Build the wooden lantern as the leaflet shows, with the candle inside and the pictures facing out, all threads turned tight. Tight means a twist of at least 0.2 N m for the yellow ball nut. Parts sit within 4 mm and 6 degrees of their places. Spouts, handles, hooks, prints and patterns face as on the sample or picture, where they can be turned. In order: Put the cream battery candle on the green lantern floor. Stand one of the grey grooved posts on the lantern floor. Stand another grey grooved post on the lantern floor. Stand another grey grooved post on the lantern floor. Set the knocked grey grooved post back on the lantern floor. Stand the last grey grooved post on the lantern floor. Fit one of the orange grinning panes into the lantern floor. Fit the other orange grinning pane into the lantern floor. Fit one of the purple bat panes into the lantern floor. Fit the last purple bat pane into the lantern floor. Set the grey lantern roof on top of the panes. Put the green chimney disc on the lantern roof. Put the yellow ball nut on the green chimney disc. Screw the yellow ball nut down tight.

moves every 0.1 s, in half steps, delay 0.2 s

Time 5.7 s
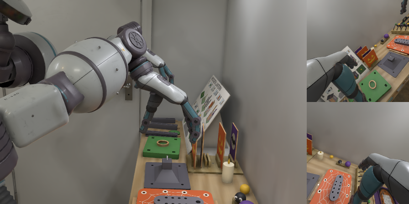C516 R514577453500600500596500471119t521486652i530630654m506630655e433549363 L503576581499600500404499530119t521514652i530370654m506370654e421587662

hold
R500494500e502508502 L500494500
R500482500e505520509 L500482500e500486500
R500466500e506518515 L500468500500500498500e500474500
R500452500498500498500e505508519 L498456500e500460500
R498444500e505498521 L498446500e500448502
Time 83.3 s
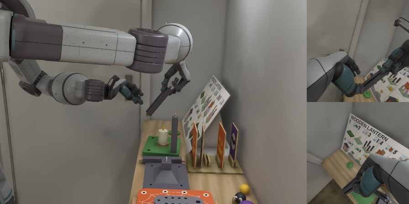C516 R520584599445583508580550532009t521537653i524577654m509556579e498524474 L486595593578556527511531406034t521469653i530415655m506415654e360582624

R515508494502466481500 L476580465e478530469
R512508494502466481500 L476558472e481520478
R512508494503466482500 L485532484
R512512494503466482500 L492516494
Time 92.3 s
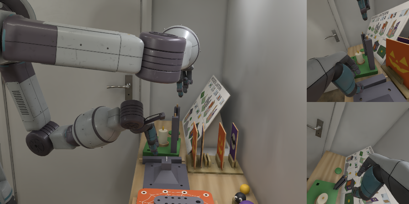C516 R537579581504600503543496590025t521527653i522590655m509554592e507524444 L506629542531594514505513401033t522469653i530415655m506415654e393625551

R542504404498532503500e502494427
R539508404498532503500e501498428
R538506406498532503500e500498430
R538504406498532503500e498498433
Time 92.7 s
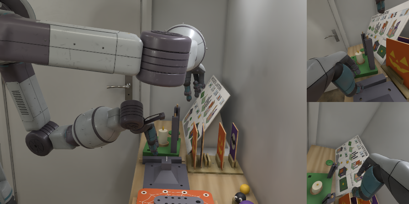C516 R545579560503600501563497577025t521526653i522590655m509554593e508523427 L506629542531594514505513401033t522469653i530415655m506415654e393625551

R541496406499532502500e494494435
R538494409499532502500e493492440
R530496427498526503500
R521496448498518503500
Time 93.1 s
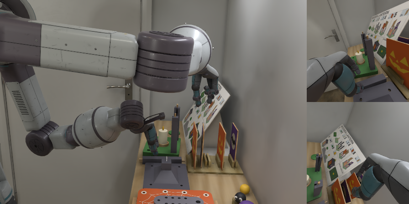C516 R554579540501600501580499560025t521526653i522590655m509554593e507522412 L506629542531594514505513401033t522469653i530415655m506415654e393625551

R512494474
R506496489500504500500
hold
hold
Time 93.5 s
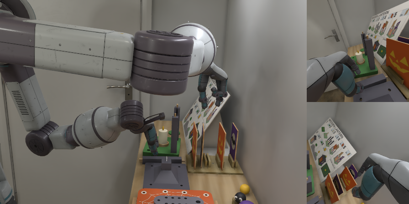C516 R558578531500600500586500551025t521526653i522590655m509554593e506521404 L506629542531594514505513401033t522469653i530415655m506415654e393625551

hold
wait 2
L500512500
L502520501500500503500
L502524501
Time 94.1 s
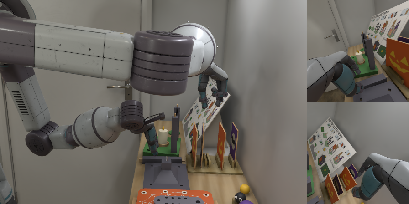C516 R558578530500600500587500550025t521526653i522590655m509554593e506521404 L506630542531594514505513401033t522469653i530415655m506415654e393625551

L504518501
L502518501
L502518501
L502520501
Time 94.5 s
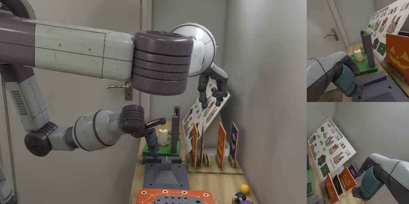C516 R558578530500600500587500550025t521526653i522590655m509554593e506521404 L506634542530594514505513401033t522469653i530415655m506415654e392625550

L502518501
L503516502
L504514501
L503510500
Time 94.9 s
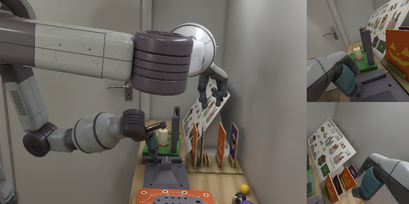C516 R558578530500600500587500550025t521526653i522590655m509554593e506521404 L507638542530594514505513401033t522469653i530415655m506415654e390626549

hold
hold
Lt500502501
R499502502499500502500t501498501i500502500 Lt499501501i500502500m500502500
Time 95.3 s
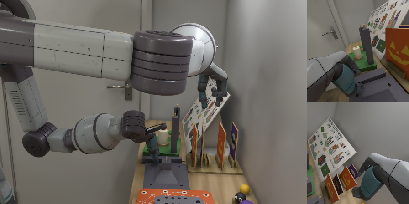C516 R557578530500600500587500550025t521526653i522590655m509554593e506521404 L507639542530594514505513401032t522468653i530415655m506415654e390626549

R486504502498500509500t501494501i499505500 L502502501t500497500i500505500m500505500
R471508506497502518500t500492500i499508500 L502500501t500496500m500505500
R456510505495504526500 Lt500496500i500505500m500505500
R447512508496506532500t500496500e502500517 L499498502t499496500i500505500m500505500
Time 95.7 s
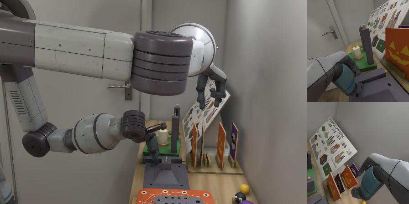C516 R555578531495600500586504550031t521523654i522593655m509554593e506522405 L507639542530594513505513401028t522467653i530418655m506418655e390626549

R444514508496506535500 Lt500501500i500505500m500500499
R445514506496506535500 Lt500499500i500501500m500501500
R444516505498504536500 Lt501490497i500505498m500503498
R444516505498504536500 L501498498t502480495i499510497m500507498
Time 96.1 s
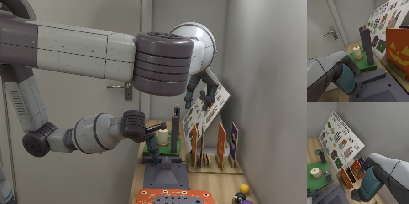C516 R543581532473596497585525546038t521517653i521598655m509554593e507523408 L507639542530594514505513401023t521466654i530423655m506421654e390626549

R444518505497504538500 L501482498501500496500t502476492i499514495m500508497e504498508
R446516505496504535500 L498466499502498491500e506498509
R455514506497504528500 L494460498506496482500t501479493m501511496
R468512503498504519500 L492462494510494473500m501512495
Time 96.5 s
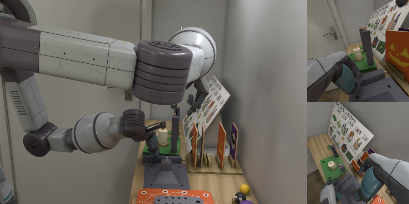C516 R530584533449586497577548543038t521517653i521598655m509554593e507527411 L507636542532594514505513401016t523460652i529427653m505420655e391626550

R482506501500502510500e499504502 L488464489512492467500
R493500500501500506500 L485466484512490467500
R498500499 L481472478512492467500
L481476476514492465500e473504500
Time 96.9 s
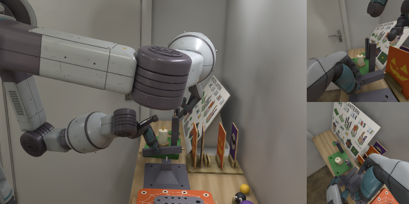C516 R523586534439579498571557541038t521517653i521598655m509554593e506531412 L506627541549584523514518403016t523460652i529427653m505420655e387626551

L480478477515490466500e477502500
L478478476515490466500e481502496
L479478474517492468500
L479480474517492468500
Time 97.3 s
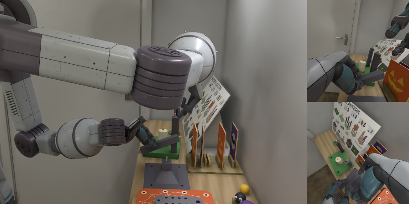C516 R523586534438578497571557541038t521517653i521598655m509554593e506531412 L502621537566567534525523406016t523460652i529427653m505420655e382627550

L481478476517492468500t499481494m501513495
L482478477516492469500e486504475
L486478479515492474500e479506462
L489480482512494477500e486504469
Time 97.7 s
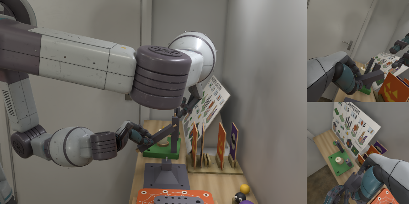C516 R523586534438579497571557541038t521517653i521598655m509554593e506530412 L498615532577545545537527411016t522460652i529427653m505421655e379627548

L493488490509496484500
L495496496
hold
hold
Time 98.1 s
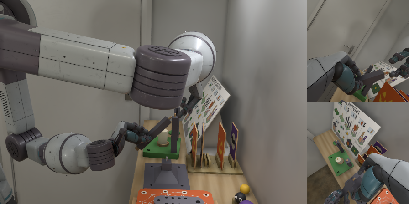C516 R523586533438579498571557541038t521517653i521598655m509554593e506530412 L496611529580530551544528415016t522460652i529427653m505421655e376628543

Li500509497
hold
hold
hold
R500500500493508500500 L500502500505502494500
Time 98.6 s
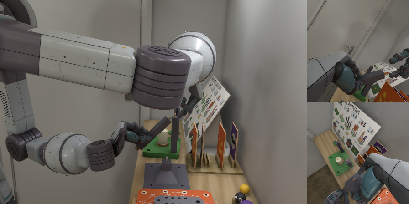C516 R523586534438579497571557541038t521517653i521598655m509554593e506530412 L496611529580530551544528415016t522460652i529427653m505421655e376628543

R500500500488516499500 L497502500511506488500
R499500502487516498500 L496502502512508487500
R499500502488514499500 L496502502508506489500
R499500502492508501500 L498502499506504492500
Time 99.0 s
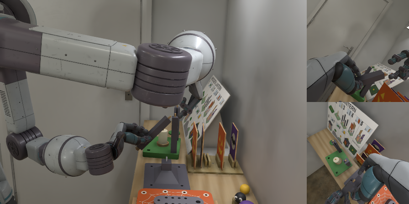C516 R524586533438579498574559533038t521517653i521598655m509554593e507529414 L496611529583524551543530415016t522460652i529427653m505421655e375628545

R500502500494504501500
L500500500t498481494i500508497m501513494
hold
hold
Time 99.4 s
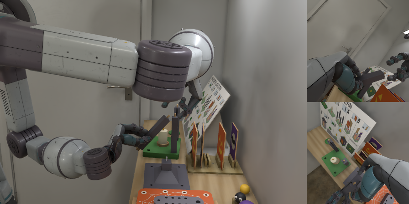C516 R523586534438578497575561525038t521517653i521598655m509554593e507528416 L496611529585518549543531415016t522460652i529427653m505421655e374627548

hold
hold
L500500500498500499500
R500498497500502500500 L498500499
L498500499500500497500
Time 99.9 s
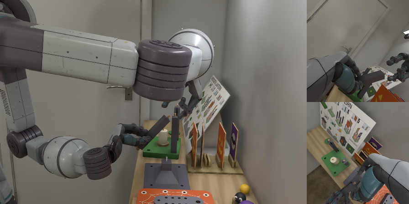C516 R523586534438579497576560525038t521517653i521598655m509554593e507527416 L496611529585518549543531415016t522461653i529428653m506421655e374627548

hold
hold
hold
hold
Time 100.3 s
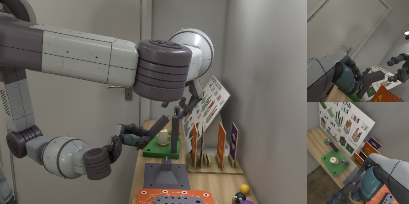C516 R523586533438579497576560525038t521517653i521598655m509554593e507527416 L495611529585517549543530415016t522461653i529428653m506421655e374627548

R490514500t500505500i500496500
R480528500t500507500i500495500 Li500507498m501514494
R474536498i500495500
R474534498t500505500i501494500
R474532498t500504500i501494500
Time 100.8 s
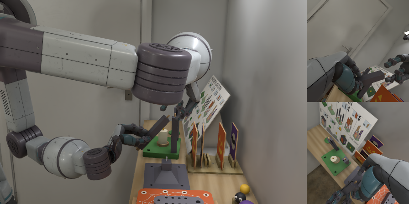C516 R520590533438579497576561525032t521522654i521594655m509554593e507529415 L495611529585517549543530415016t522461653i530428653m506421655e374627548

R476528499t500504500i501494500
R486518499502500501500t500504500i500494500
Rt500505500i500495500
Rt500505500i500494500
